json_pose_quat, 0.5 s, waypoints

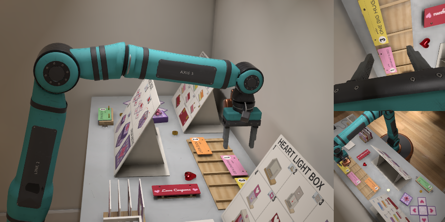R 727 -129 156, 0 3 -100, -97 24 0, 75. Base. Camera 46 -1157 727, 36 86 -36, 93 -37 3
{"arm": {"position": [0.727, -0.129, 0.156], "rotation": [0.009, -0.617, 0.787, 0.009], "gripper": 0.075}, "base": [0.000, 0.000, 0.000]}

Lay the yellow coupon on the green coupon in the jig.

{"arm": {"position": [0.748, -0.187, 0.088], "rotation": [0.000, -0.617, 0.787, 0.002]}}
